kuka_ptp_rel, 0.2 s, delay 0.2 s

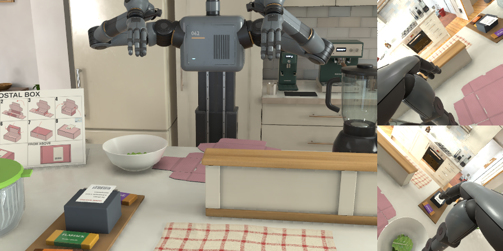R joints 44 78 -20 132 68 -77 46, 547 -198 1325, 15 4 -99, 96 24 16, 96, tips 17 -13 122, 29 106 123, 6 107 125, -18 107 121. L joints 44 63 -12 124 62 -101 46, 553 250 1325, 0 1 -100, -100 1 0, 96, tips 17 13 122, 29 -106 123, 6 -107 125, -18 -107 121. Torso joints 812. Base. Camera 2123 259 1515, -95 -17 -27, -18 98 -2

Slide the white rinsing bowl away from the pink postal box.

R: PTP_REL {A1 0.36, A2 -6.06, A3 -11.22, A4 -0.43, A5 -16.52, A6 -4.78, A7 10.57}
R: GRIP(69.7)
R: SET_thumb({thumb_x 0.1, thumb_y 8.0, thumb_z 0.3})
R: SET_index({index_x -0.7, index_y -8.1, index_z 0.1})
R: SET_middle({middle_x 0.0, middle_y -7.1, middle_z 0.0})
R: SET_ring({ring_x 0.6, ring_y -7.4, ring_z 0.0})
L: PTP_REL {A1 -9.12, A2 1.00, A3 2.27, A4 1.46, A5 -1.38, A6 6.64, A7 -9.68}
